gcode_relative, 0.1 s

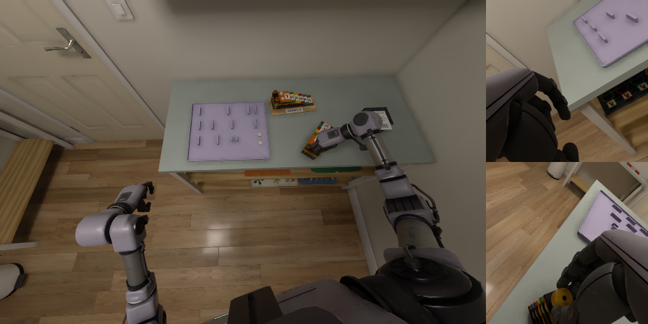R 422 -463 80, -1 -1 -100, 22 98 -1, 18, tips 15 30 124, 22 63 125, 5 62 125, -12 43 56, -28 41 50. L 410 299 147, 0 0 -100, -99 15 0, 15, tips 15 -25 109, 23 -67 109, 5 -43 74, -11 -40 66, -27 -38 59. Base. Head -17 69. Camera 213 -16 784, 35 -11 -93, -29 -96 0

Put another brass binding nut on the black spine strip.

T1 G91 G1 X0.6 Y-0.8 Z-0.5 A-0.2 B0.0 C-11.5 S2.5
T1 M100 (thumb) 0.4 1.4 -0.5
T1 M100 (index) 0.0 -1.4 -1.0
T2 G91 G1 X0.0 Y0.0 Z0.0 A0.0 B0.0 C0.0 S15.2
